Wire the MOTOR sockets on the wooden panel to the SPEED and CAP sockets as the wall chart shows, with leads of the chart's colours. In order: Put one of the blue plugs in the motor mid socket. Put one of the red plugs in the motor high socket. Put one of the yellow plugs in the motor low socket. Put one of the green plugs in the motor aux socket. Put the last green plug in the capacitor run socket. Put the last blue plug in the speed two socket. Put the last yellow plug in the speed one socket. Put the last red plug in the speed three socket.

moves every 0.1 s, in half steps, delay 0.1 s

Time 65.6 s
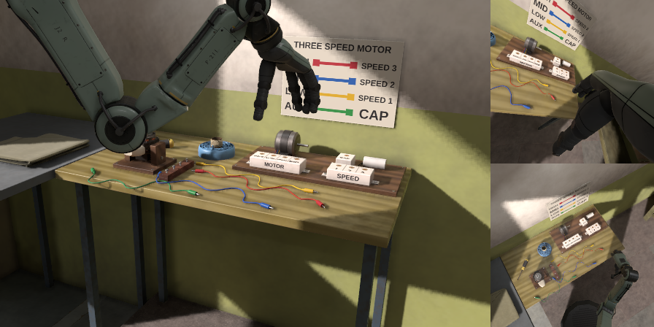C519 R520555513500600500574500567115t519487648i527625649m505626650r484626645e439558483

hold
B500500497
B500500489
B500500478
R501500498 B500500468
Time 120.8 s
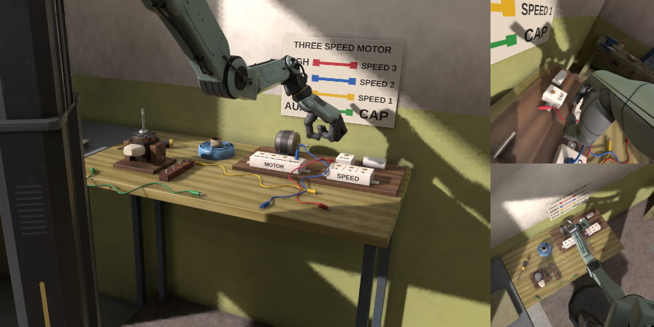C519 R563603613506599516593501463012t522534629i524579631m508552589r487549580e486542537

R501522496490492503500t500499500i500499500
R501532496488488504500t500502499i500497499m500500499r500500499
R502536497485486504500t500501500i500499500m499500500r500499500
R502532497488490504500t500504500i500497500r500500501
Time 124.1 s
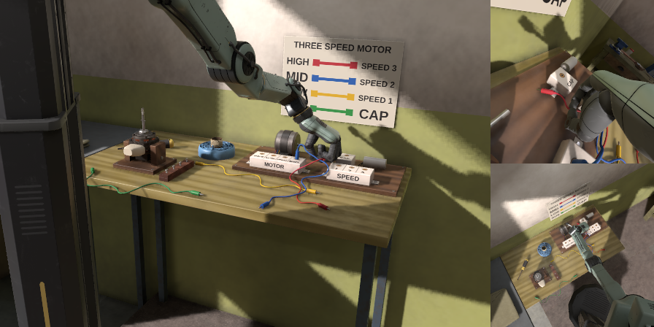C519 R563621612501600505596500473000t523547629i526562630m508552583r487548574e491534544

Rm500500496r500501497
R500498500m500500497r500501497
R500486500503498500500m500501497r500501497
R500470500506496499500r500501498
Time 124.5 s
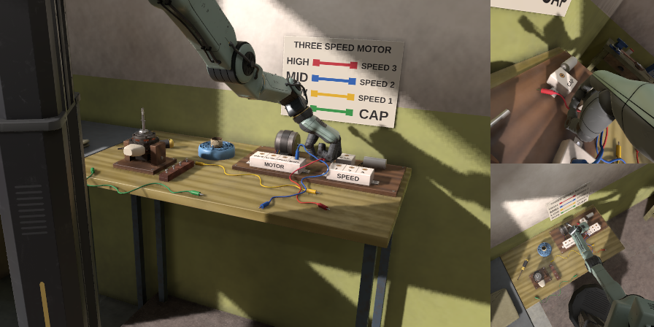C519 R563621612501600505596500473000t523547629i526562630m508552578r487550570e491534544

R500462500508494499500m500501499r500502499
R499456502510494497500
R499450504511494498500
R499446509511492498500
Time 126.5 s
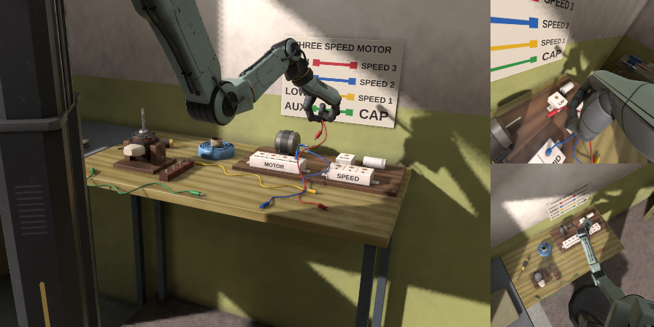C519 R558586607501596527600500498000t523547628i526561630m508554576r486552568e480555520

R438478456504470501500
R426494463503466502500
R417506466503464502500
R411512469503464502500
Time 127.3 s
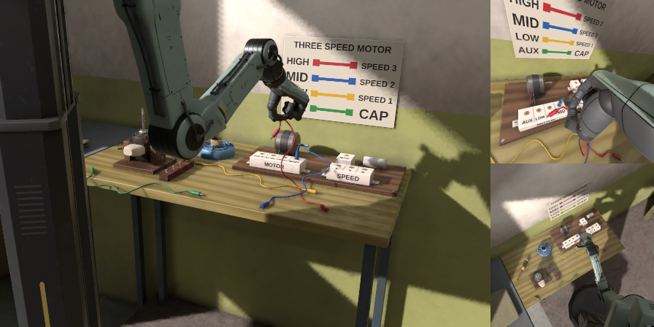C519 R525583592486595529589500545000t523547628i526561630m508554576r486552568e463566494

R417528486502468504500
R422532489500470503500
R424534493500472503500
R425536496500472503500
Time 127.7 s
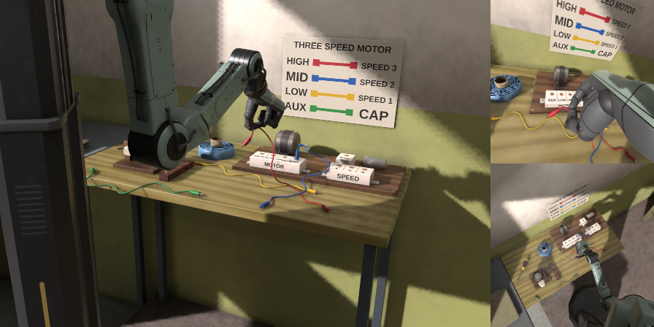C519 R506589588479594526576500565000t523547628i526561630m508554576r486552568e455568483

R427538500500472503500
R428540501499472502500
R428540501500472500500
R431538501502472501500
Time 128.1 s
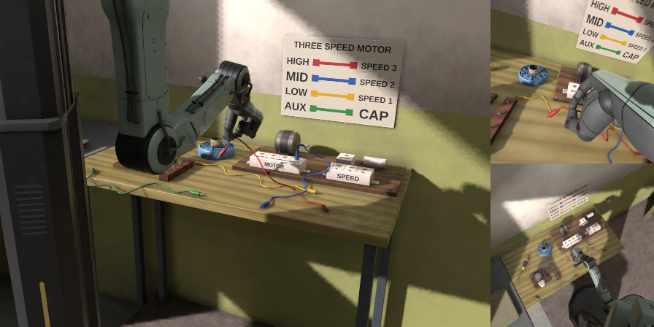C519 R490597588473594520560501580000t523547628i526561630m508554576r486552568e451568477

R440540499500476503500
R454542499502480501500
R477546498502486501500
R496546495500492500500
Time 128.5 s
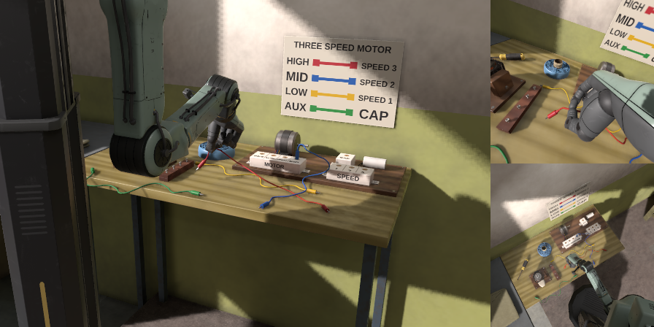C519 R476606588470594515544500590000t523547628i526561630m508554576r486552568e449568473

R508546496499496502500
R513544495
R517540493500498500500
R519538491
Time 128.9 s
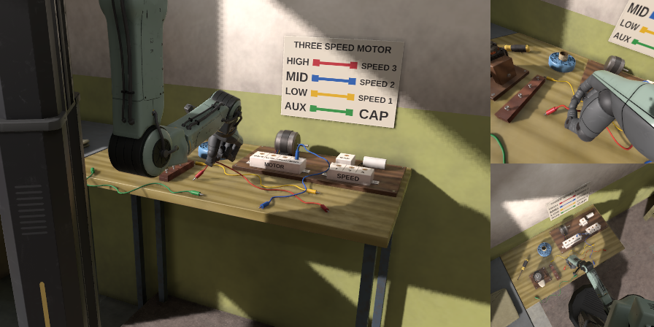C519 R477616587468594513541501591000t523547628i526561630m508554576r486552568e449568473

R519538491
R517538493
R517536493
R515530493t500506497
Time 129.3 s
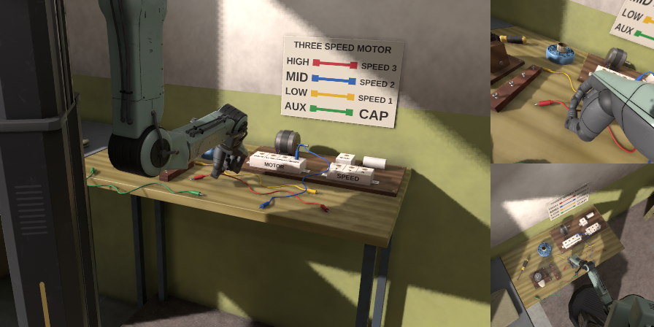C519 R481625585468594513540501592000t523547628i526561630m508554576r486552568e449568473

R510518497t500501498i500500498m500500503r500498502
Rt499491500i498512500m500498508r500497508
Rt499484502i496520501m500499509r500499508
Rt500483503i497519501m500500507r500498508
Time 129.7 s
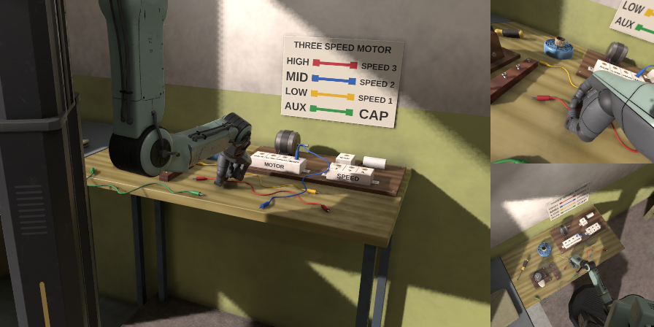C519 R483629584468594513540501592000t522546628i526565630m508553579r487550571e449568474

Rt500490502i498510500m500500507r500499505
Rt500497499
Rm500500503
Rr500500501
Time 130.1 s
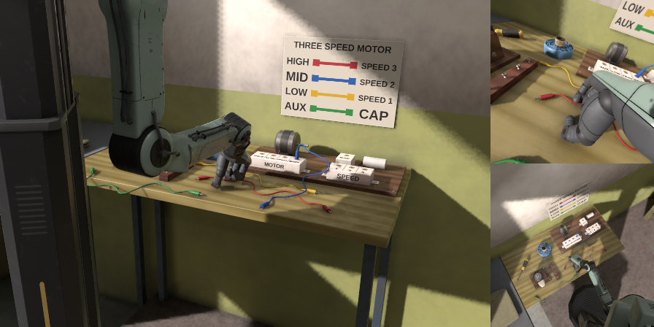C519 R483629584469594513540501592018t522530630i523582630m508552589r487548579e449568474

hold
hold
R504496508510500497500
R509492519517500493500
R510488527524500490500
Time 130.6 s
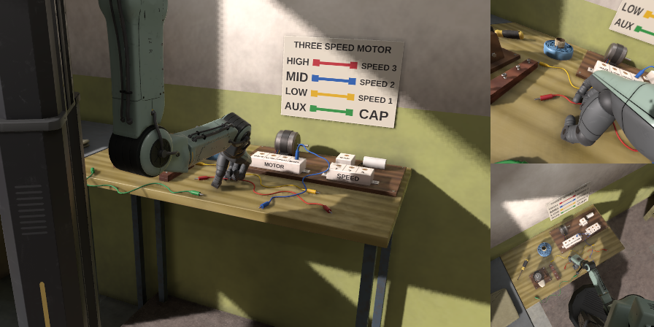C519 R484629585470594516540498592018t522531629i523582630m508552590r487548580e449568473

R511484530527496490500
R508476520515484493500
R501470513500470497500
R493474507490464500500
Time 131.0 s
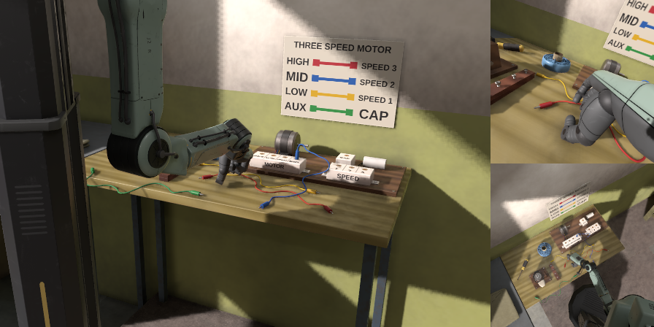C519 R486625591475592528534481592018t522531629i523582630m508552590r487548580e449568474

R487482505489462502500t500502500i500498500
R478490504489462502500t500505500i500495500
R469498503490464500500
R463504501490464500500i500496500
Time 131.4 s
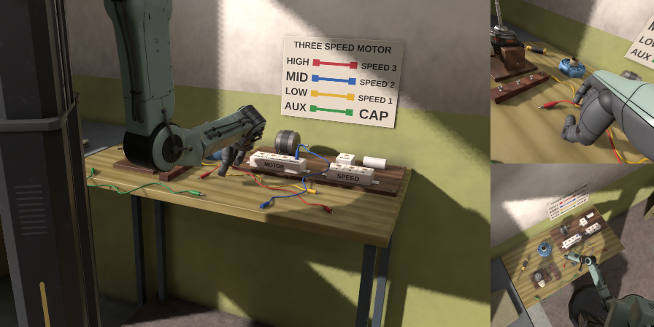C519 R482621592469594514507488599015t522532629i523580630m508552590r487548580e455568483

R463506501489462502500i500498500
R464506502489462502500t500497500
R467506501490464500500t500500499i500497499m500500498r500500498
R474506502492472501500t500501500i500499500m500500499r500499500
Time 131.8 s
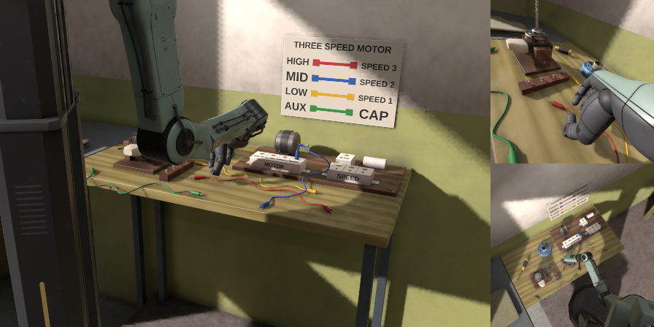C519 R474622591467594497479496598010t522535629i523577631m508552590r487548580e460567491

R481504499494480501500t500502499i500498499r500500499
R491500499497490500500t500501500i500501500m500500501r500500501
hold
hold
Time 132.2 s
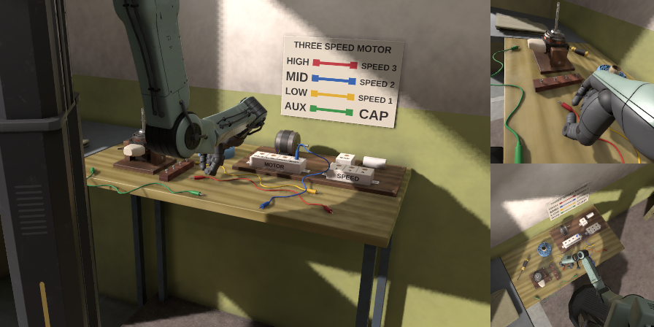C519 R470623591468594488464500593009t522536628i524575630m508552589r487548579e462566496

hold
R490504508500508500500
R480508515500516500500
R480512515500516500500
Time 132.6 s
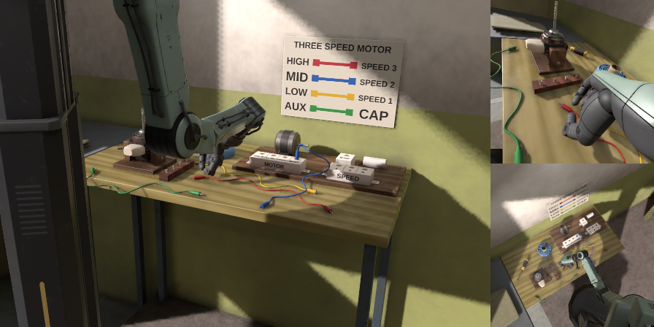C519 R469624592467594489467500595009t522536628i524576630m508552589r487548580e462566496

R485514511500512500500
R491520506500508500500
R496522502t500501500i500499500
R500522500t500504500i500496500
